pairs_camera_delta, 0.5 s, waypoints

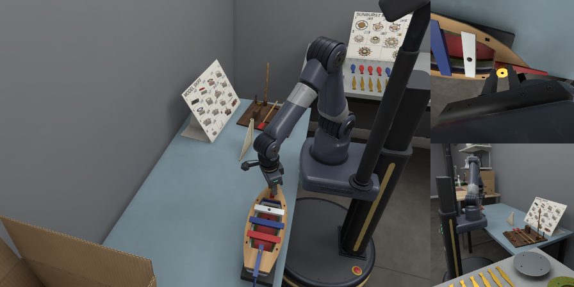R 214 169 1172, 21 73 65, -23 -61 75, 24. Base. Camera 1788, -4 -77 -64

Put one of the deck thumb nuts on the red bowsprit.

position x=+1 y=+4 z=+2 grip=-24 | base forward=+0 left=+0 turn_left=+0.0
